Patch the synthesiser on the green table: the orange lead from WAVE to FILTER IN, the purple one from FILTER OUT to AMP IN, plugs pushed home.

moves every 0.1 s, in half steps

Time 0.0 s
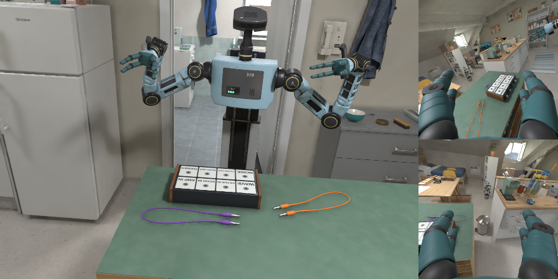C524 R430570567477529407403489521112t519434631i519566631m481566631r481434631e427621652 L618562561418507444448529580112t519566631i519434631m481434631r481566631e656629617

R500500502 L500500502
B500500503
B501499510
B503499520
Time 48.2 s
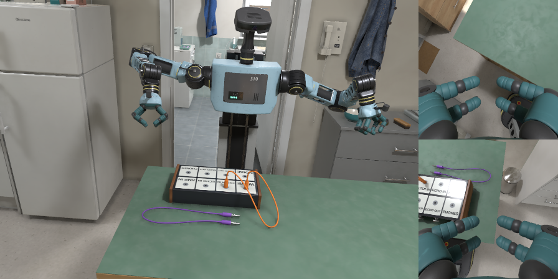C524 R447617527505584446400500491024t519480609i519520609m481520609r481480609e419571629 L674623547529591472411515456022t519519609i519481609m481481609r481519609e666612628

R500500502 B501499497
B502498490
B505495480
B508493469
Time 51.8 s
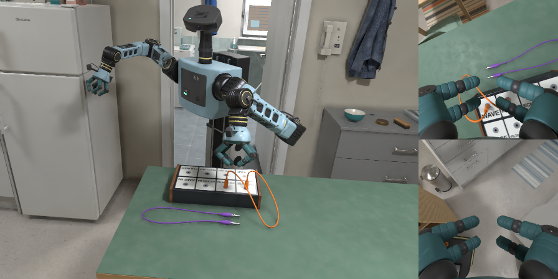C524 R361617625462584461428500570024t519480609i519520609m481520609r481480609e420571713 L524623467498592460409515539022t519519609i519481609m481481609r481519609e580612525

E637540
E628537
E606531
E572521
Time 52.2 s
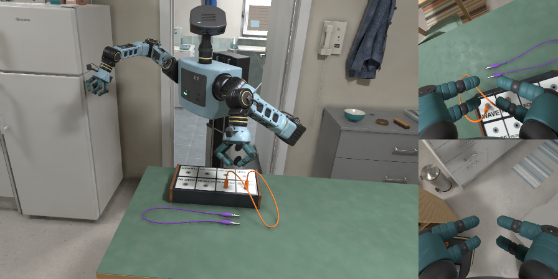C524 R361617625462584461428500570024t519480609i519520609m481520609r481480609e420571713 L524623467498592460409515539022t519519609i519481609m481481609r481519609e580612525

hold
hold
hold
hold
hold
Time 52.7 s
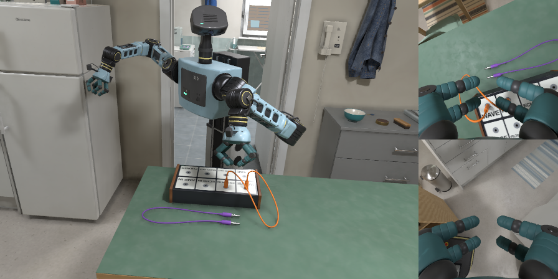C524 R361617625462584461428500570024t519480609i519520609m481520609r481480609e420571713 L524623467498592460409515539022t519519609i519481609m481481609r481519609e580612525

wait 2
L502514501506496502500
L502530499512490501500
L503550497520484501500
L504564495526478503500
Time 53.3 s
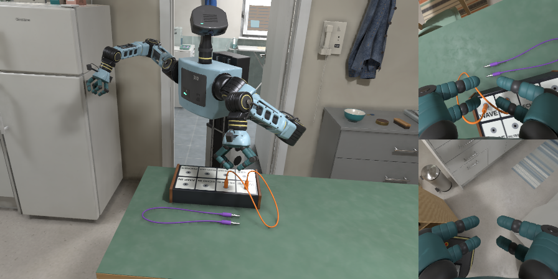C524 R361617625462584461428500570024t519480609i519520609m481520609r481480609e421571713 L524628467499594465407512536022t519519609i519481609m481481609r481519609e580612524

L504578495532474505500
L501588496534472505500
L499596498536472504500e494492486
L496600499534474505500e492490485
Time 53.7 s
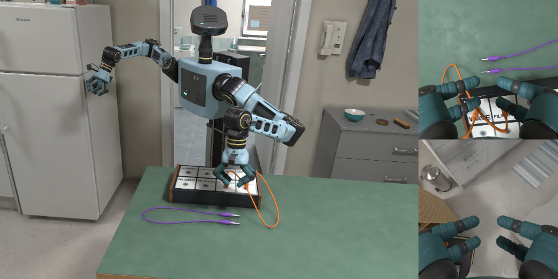C524 R361617625462584461428500570024t519480609i519520609m481520609r481480609e421571713 L524642466501599484403505523022t519519609i519481609m481481609r481519609e578612522

L496598499528478504500e493492488
L496590501522482504500e493496490
L498578501514488502500
L499560502508492502500
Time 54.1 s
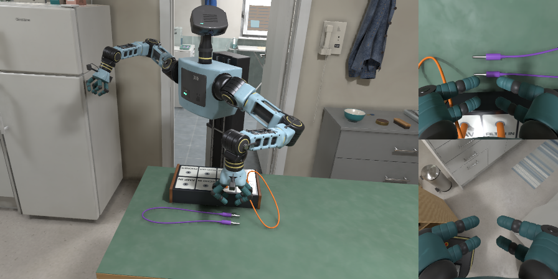C524 R361617625462584461428500570024t519480609i519520609m481520609r481480609e421571713 L523656466501600497401501513022t519519609i519481609m481481609r481519609e577610520

L499538502
L501518502
hold
hold
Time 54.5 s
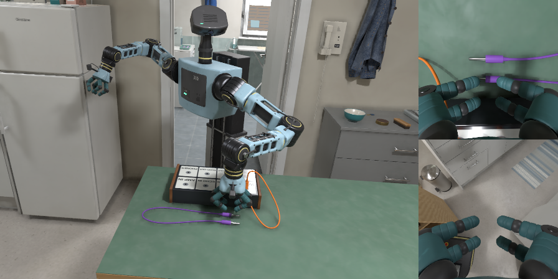C524 R361617625462584461428500570024t519480609i519520609m481520609r481480609e421571713 L523662466500600500401500510022t519519609i519481609m481481609r481519609e577611520

hold
L493510502
L487522503
L485534502
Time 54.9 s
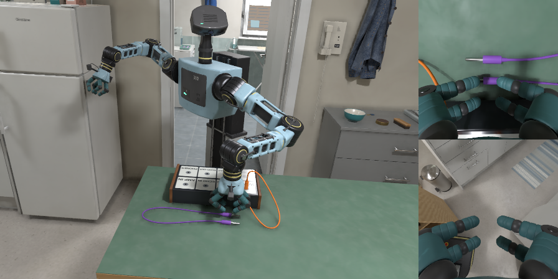C524 R361617625462584461428500570024t519480609i519520609m481520609r481480609e420571713 L521664466500600500401500511022t519519609i519481609m481481609r481519609e576611520

L489540501
L496538501
L499530502
L501518498
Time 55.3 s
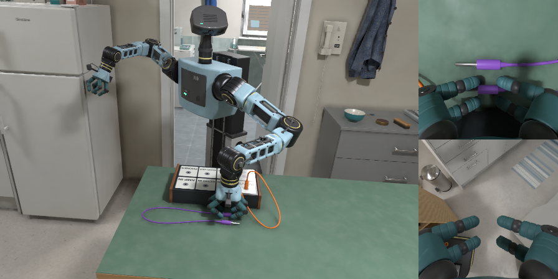C524 R361617625462584461428500570024t519480609i519520609m481520609r481480609e421571713 L520670466500600500401500510022t519519609i519481609m481481609r481519609e576611519

L500508494
L500502485
L500498479
L499498473
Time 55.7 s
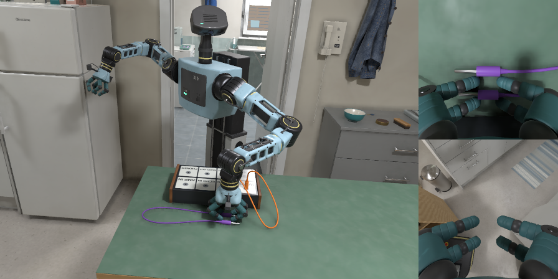C524 R361617625462584461428500570024t519480609i519520609m481520609r481480609e421571713 L520671463500600500401500511022t519519609i519481609m481481609r481519609e575610517

L499498466e485472473
L498500464e481468470
L496500463
L496500463
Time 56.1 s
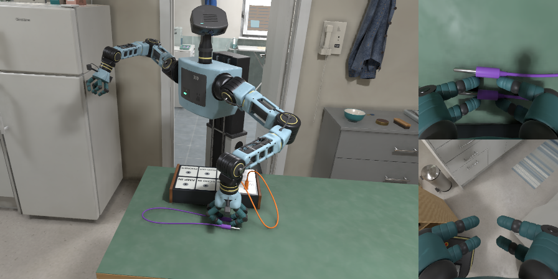C524 R361617625462584461428500570024t519480609i519520609m481520609r481480609e421571713 L519671458500600500401500511022t519519609i519481609m481481609r481519609e572606513

L497498466500500500500
L498498470
L501498475
L502498484
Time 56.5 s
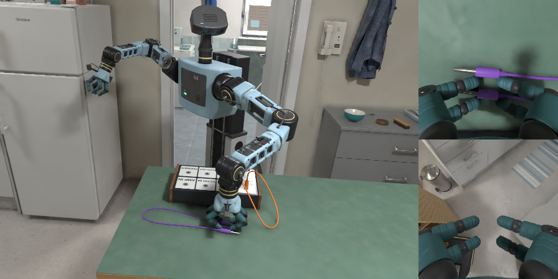C524 R361617625462584461428500570024t519480609i519520609m481520609r481480609e421571713 L519671453500600501401500511022t519519609i519481609m481481609r481519609e568601509

hold
hold
hold
hold
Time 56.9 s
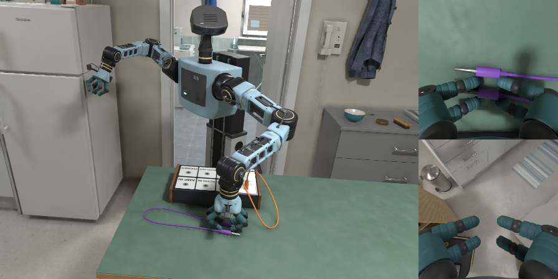C524 R361617625462584461428500570024t519480609i519520609m481520609r481480609e421571713 L519671452500600500401500511022t519519609i519481609m481481609r481519609e568600508

hold
hold
L501486502
L501470504
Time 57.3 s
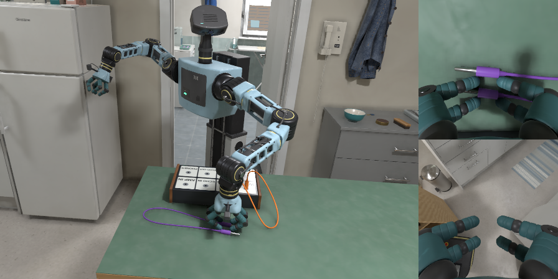C524 R361617625462584461428500570024t519480609i519520609m481520609r481480609e421571713 L519671452500600500401500511022t519519609i519481609m481481609r481519609e568600508

L500454506500506500500
L500448508500514500500
L498456508500526500500
L496470505500536500500
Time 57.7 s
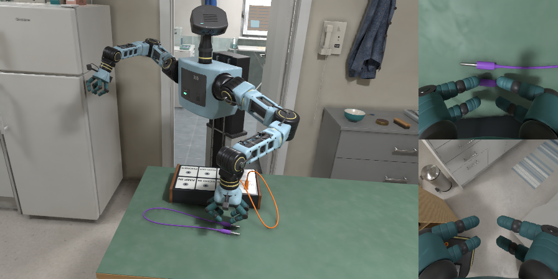C524 R361617625462584461428500570024t519480609i519520609m481520609r481480609e421571713 L518663453500600500402500520022t519519609i519481609m481481609r481519609e569601510

L496482505500544500500
L495488503500548500500
L495492505500548500500
L495494505500548500500
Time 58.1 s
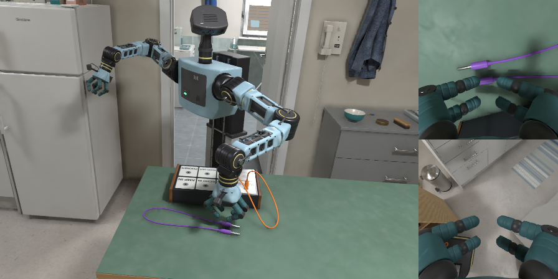C524 R361617625462584461428500570024t519480609i519520609m481520609r481480609e421571713 L517661453500600500411500545022t519519609i519481609m481481609r481519609e569600509

L495494505500548500500
L495494503500548500500
L495494503500548500500
L495494503500548500500e501488498
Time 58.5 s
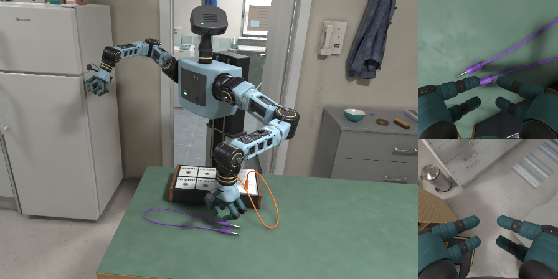C524 R361617625462584461428500570024t519480609i519520609m481520609r481480609e421571713 L516660453500600500427500568022t519519609i519481609m481481609r481519609e569599509

L496496505500548500500
L495496505500548500500
L495496505500548500500
L495496505500548500500
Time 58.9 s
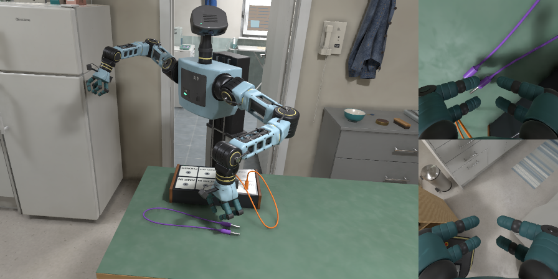C524 R361617625462584461428500570024t519480609i519520609m481520609r481480609e421571713 L515660454500600500448500585022t519519609i519481609m481481609r481519609e569598508

L495496505500548500500
L495496505500548500500
L497498503500548500500
L497498503500548500500
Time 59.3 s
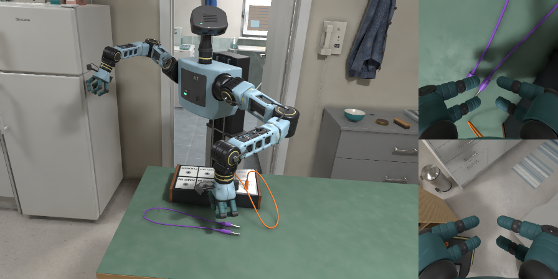C524 R361617625462584461428500570024t519480609i519520609m481520609r481480609e421571713 L514659454500600500473500596022t519519609i519481609m481481609r481519609e568597508

L495500503500548500500
L495500505500548500500
L495502505500546500500
L495502505500546500500e495486495
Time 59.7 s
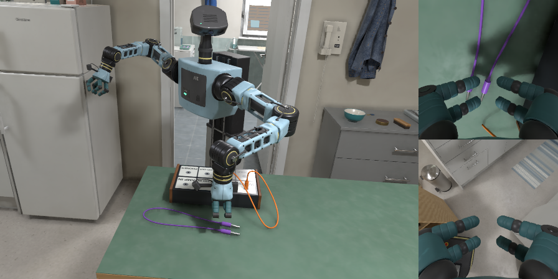C524 R361617625462584461428500570024t519480609i519520609m481520609r481480609e421571713 L513660454500600500500500600022t519519609i519481609m481481609r481519609e568596508

L497504503500540500500
L497506503500536500500
L498510501499528502500
L499512502499522502500
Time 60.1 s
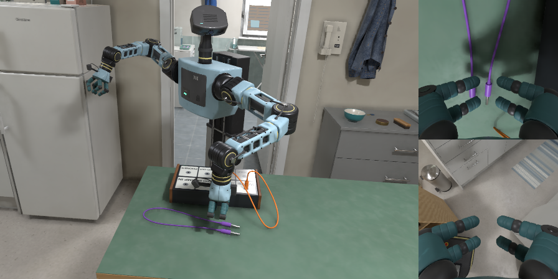C524 R361617625462584461428500570024t519480609i519520609m481520609r481480609e421571713 L513661455500600500519500598022t519519609i519481609m481481609r481519609e567594507

L501510502
L501506502500506500500
hold
hold
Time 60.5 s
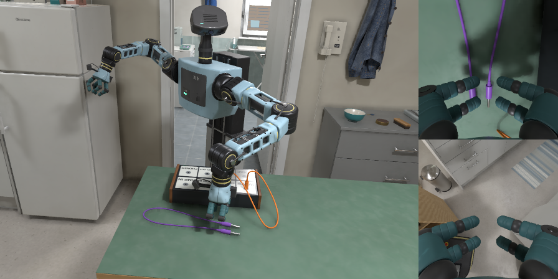C524 R361617625462584461428500570024t519480609i519520609m481520609r481480609e421571713 L513662455500600500524500597022t519519609i519481609m481481609r481519609e567594507

hold
L501512504500502500500
L502524507
L504536507
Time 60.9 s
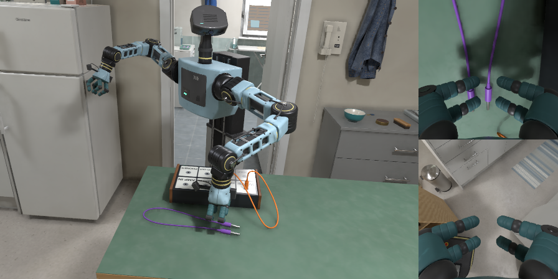C524 R361617625462584461428500570024t519480609i519520609m481520609r481480609e421571713 L513664455500600500525500597022t519519609i519481609m481481609r481519609e567593507

L502540507
L503538505e485460487
L503528503e484464489
L501516502e490480491
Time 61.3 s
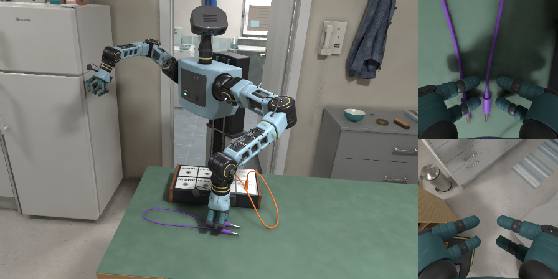C524 R361617625462584461428500570024t519480609i519520609m481520609r481480609e421571713 L513670456500600500525500597022t519519609i519481609m481481609r481519609e565588505

L501508502
hold
hold
hold
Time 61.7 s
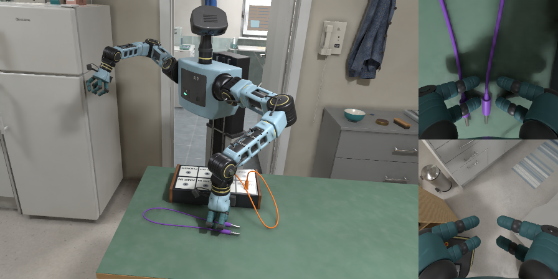C524 R361617626462584461428500570024t519480609i519520609m481520609r481480609e421571713 L513671456500600499525501597022t519519609i519481609m481481608r481519609e564587504

L501502502502502501500t500495500i500505500m500504501r500495500
hold
Lt500495500i500505500m500504501r500495500
L504502501t500495500i500505500m500504501r500495500
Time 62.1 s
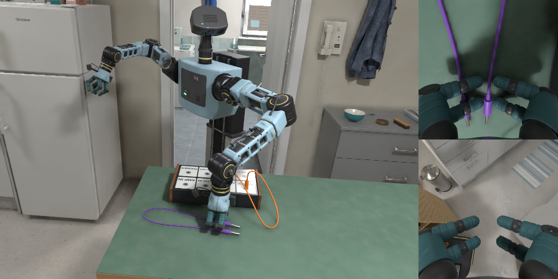C524 R361617625462584461428500570024t519480609i519520609m481520609r481480609e420571713 L513671456500600500526500597012t519514609i519486609m481486608r481514609e564586504

Lt500495500i500505500m500504501r500495500
Lt500495500i500505500m500499501r500500499
Lt500495500i500505500r500501500
Lt500495500i500505500
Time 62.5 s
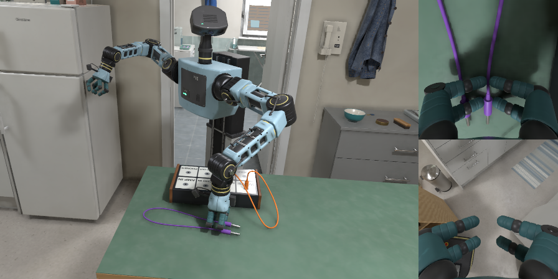C524 R361617626462584461428500570024t519480609i519520609m481520609r481480609e420571713 L513671456500600500526500597002t519508609i519491609m481486609r481514609e564586504

Lt500495500i500505500
Lt500498500i500503500
Lt500495496i500508494m500508496r500492495
Lt500490491i500515487m500515489r500485489
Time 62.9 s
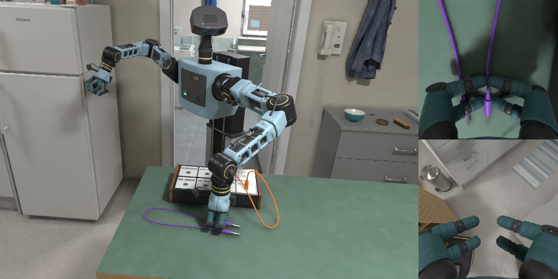C524 R361617625462584461428500570024t519480609i519520609m481520609r481480609e420571713 L513671456500600500526500597000t519507610i519491610m481487608r481513608e564586504

L502500501t500487487i500520481m500519483r500481483
L501488502m500517485r500482485
L501472502498500501500t500489490i500517484e530558521
L499448504491500502500m500516487e537592533
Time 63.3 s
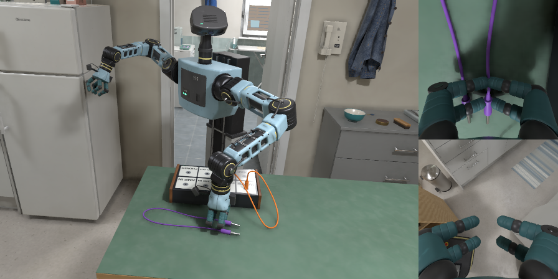C524 R361617625462584461428500570024t519480609i519520609m481520609r481480609e421571713 L512669456499600500526500596000t519505608i519494607m481489607r481511607e565590505

L503426503482500503500i500516486e540592542
L505404504472500503500
L508390502463500504500i500516485
L508384502460500503500
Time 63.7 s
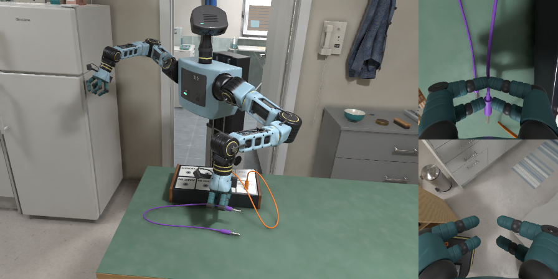C524 R361617625462584461428500570024t519480609i519520609m481520609r481480609e421571713 L512656456497599487527513595000t519505607i519494607m481489607r481511607e572604513

L508388502460500503500e522528531
L507398504463500504500e518516524
L505412505468500504500
L503428505472500503500
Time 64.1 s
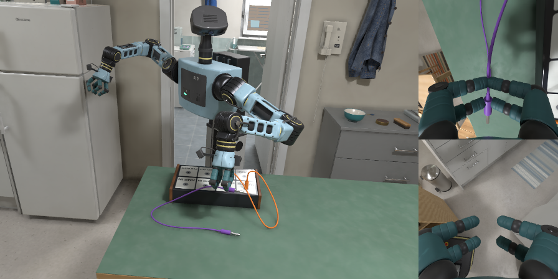C524 R361617625462584461428500570024t519480609i519520609m481520609r481480609e421571713 L513637456493593465526536590000t519505607i519494607m481489607r481511607e576609518

L501444504479500502500
L501462502
L501480502494500500500
hold
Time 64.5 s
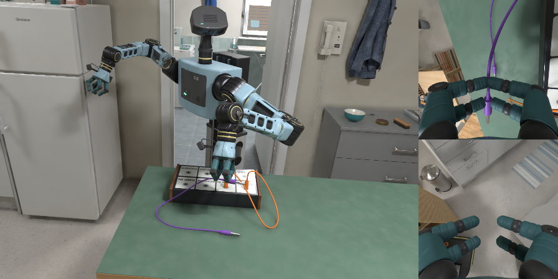C524 R361617625462584461428500570024t519480609i519520609m481520609r481480609e420571713 L513632456493591458526542587000t519505607i519494607m481489607r481511607e576610519

hold
hold
L499488512502500507500
L496476524504500516500
L492462537507500527500
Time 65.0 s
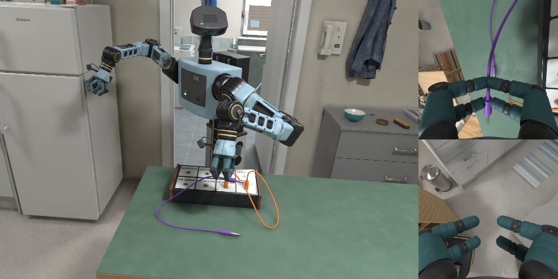C524 R361617625462584461428500570024t519480609i519520609m481520609r481480609e421571713 L513630457490591459525542587000t519505607i519494607m481489607r481511607e576611519

L487452548511500534500
L484450558514500541500
L481454561514500545500t500490492
L481460561516500548500
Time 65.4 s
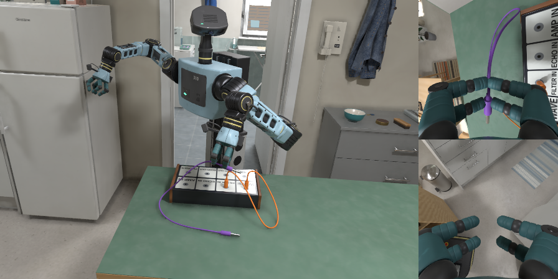C524 R361617625462584461428500570024t519480609i519520609m481520609r481480609e420571713 L510622466471589464516541590000t519505607i519494607m481489607r481511607e576617523

L481464561516500548500
L481468561516500548500
L483474560516500548500e486556544
L486480558516502548500e482558549
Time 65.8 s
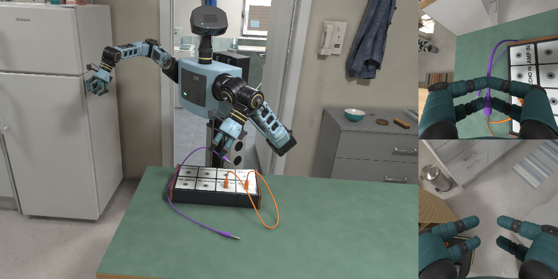C524 R361617625462584461428500570024t519480609i519520609m481520609r481480609e420571713 L506617476448581472505536593000t519505607i519494607m481489607r481511607e574627529

L488482557515502550500e479560554
L491484556517502550500
L495486557517500550500
L501488556516500548500
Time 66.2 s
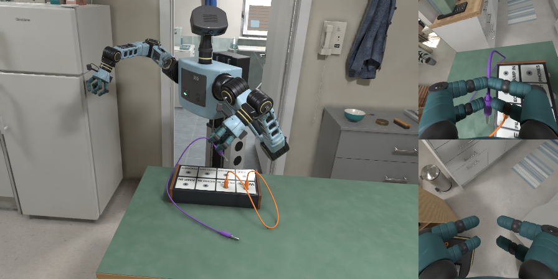C524 R361617625462584461428500570024t519480609i519520609m481520609r481480609e420571713 L504614484430568477497529596000t519505607i519495607m481489607r481511607e570637538

L507492556516500548500
L513494558516502548500
L519500557515502550500
L530508558515502550500
